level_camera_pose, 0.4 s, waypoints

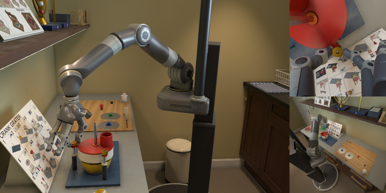R -294 520 1066, -1 100 1, -54 0 -84, 23, tips 0 -25 175, 30 107 171, 0 21 177, -30 102 172. Base. Camera 672, 1 28 96, 100 -3 0
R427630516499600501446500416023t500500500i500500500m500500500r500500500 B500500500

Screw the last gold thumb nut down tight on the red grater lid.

R427630516500600501401500487008t500505499i500501500m500490497r500493504
